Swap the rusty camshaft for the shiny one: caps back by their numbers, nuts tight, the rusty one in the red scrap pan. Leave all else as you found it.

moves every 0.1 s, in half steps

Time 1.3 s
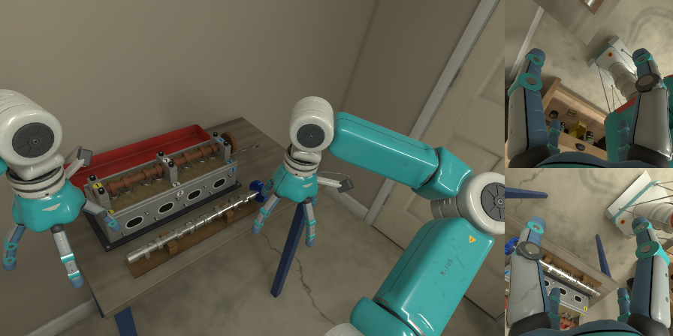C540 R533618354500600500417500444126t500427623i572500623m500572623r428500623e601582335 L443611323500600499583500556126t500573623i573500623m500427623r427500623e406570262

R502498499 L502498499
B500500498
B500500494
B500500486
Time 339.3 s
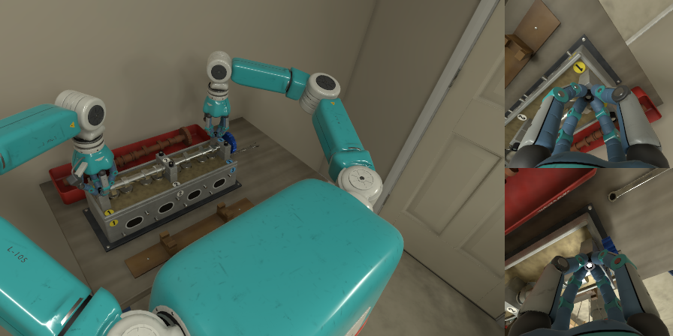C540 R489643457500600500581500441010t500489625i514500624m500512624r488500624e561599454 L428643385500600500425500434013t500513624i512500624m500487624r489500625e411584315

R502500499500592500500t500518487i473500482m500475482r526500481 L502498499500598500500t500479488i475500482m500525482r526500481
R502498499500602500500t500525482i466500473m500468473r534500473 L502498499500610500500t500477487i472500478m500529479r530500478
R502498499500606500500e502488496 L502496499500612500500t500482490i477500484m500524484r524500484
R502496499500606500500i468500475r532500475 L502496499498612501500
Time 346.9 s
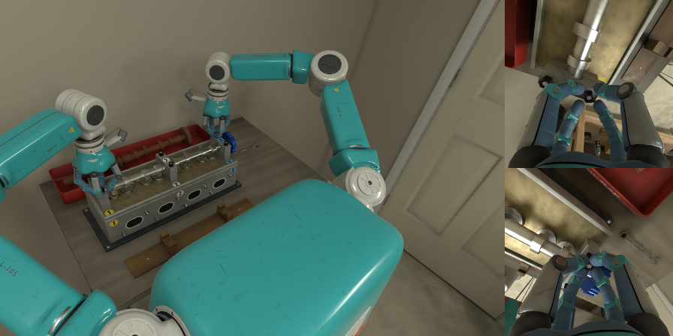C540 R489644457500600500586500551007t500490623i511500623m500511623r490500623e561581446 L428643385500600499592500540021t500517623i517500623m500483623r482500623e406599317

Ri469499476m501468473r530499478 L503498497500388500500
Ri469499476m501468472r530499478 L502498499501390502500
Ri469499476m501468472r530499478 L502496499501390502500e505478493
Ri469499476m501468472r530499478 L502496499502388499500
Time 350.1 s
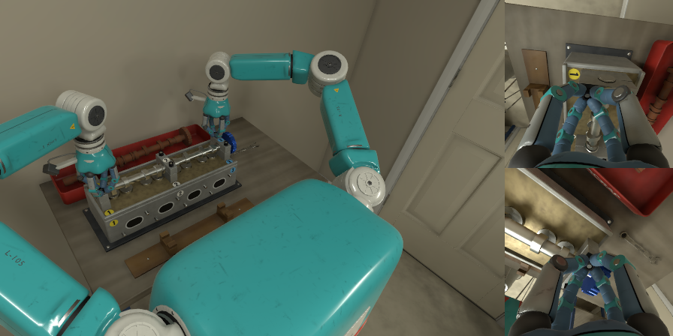C540 R489644457500600499586500551007t500490623i511500623m500511623r490500623e561581446 L429643386500600501400500508008t500510622i515500623m500489624r495500620e409588315

Ri469498476m501467471r529498478 L501498492498610501500r523500482
R502496496500500500500i469498476m501467471r529498478 L498498494500464500500t500480487i463500473r519500486
Ri469498476m501467471r529498478 Lt500481486i463500472m500526479r518500487
Ri469498476m501467471r529498478 L498500494
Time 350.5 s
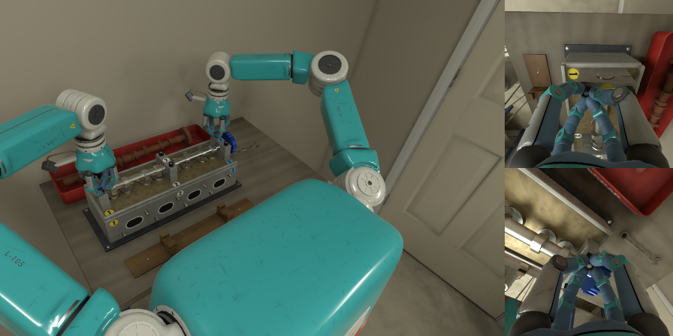C540 R489644457500600499586500551007t500490623i511500623m500511623r490500623e561581446 L429643387500600502400500503003t500509621i516500624m500494621r497500619e409589315

Ri469498476m501467471r529498478 Lt501480486i462500471m502525480r517500488
Ri469498476m501467471r529498478 Lt501482487m502526479
Ri469498476m502467471r529498478 L501504492t501490494i476500486m501515490r510500493
Ri469498476m502467471r529498478 L500504487496496501500t500499499i497500499m500502499r501500499
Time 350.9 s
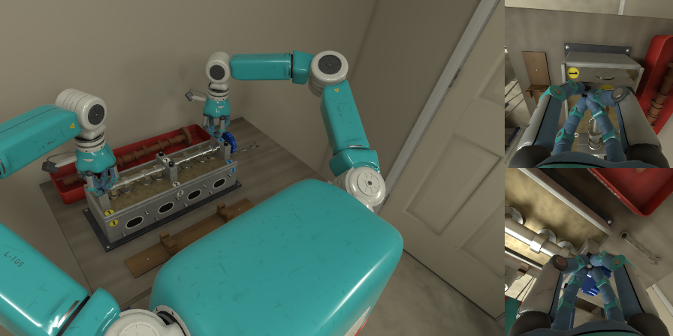C540 R489644457500600499586500551007t500490623i511500623m500511623r490500623e561581446 L429642387500600502400500502001t500508620i516500624m500494621r497500619e409588315

Ri469498476m502467471r529498478 L498506486493494501500t500501500i501500500m500499500r499500500
Ri469498476m502467471r529498478 L498506486494492500500t500503500i503500500m500497500r498500500
Rt501524482i469498476m502467471r529498478 L498508486497490500500t500503500i504500500m500497500r497500500
Rt501524482i469498476m502467471r529498478 L498508489497486500500
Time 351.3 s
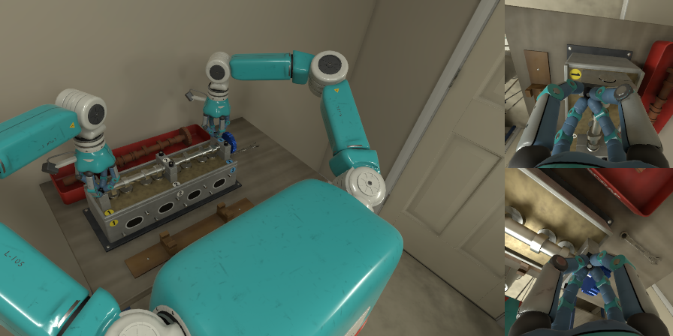C540 R489644457500600499586500551007t500490623i511500623m500511623r490500623e561581446 L429642385500600500400500497008t500511620i519500624m500490622r492500620e409588315

Ri469498476m502467471r529498479 L498508491497478500500r499500499
Ri469498476m502467471r529498479 L499508493497470500500t500502501m500500499
Ri469498476m502467471r529498479 L499506493500472500500r501500499
Ri469498476m502467471r529498479 L499506493500482500500r502500500
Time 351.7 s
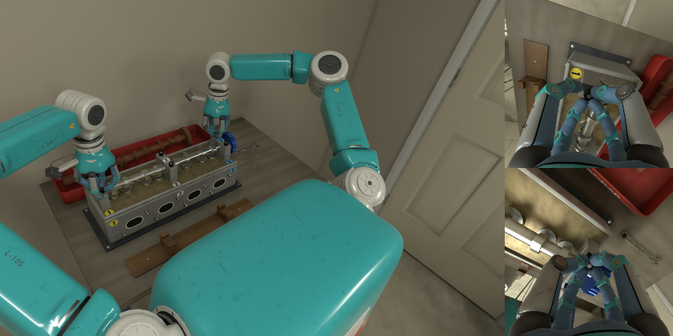C540 R489644457500600499586500551007t500490623i511500623m500511623r490500623e561581446 L429643385500600501402500480012t500513621i520500625m500488621r491500619e409588315

Ri469498476m502467471r529498479
Ri469498476m502467471r529498479 L500504494497498500500r503500500
Ri469498476m502467471r529498479
Ri469498476m502467471r529498479 Lt500499500m500502500r504500500
Ri469498476m502467471r529498479 Lt500505503i491500499m500496502r493500504
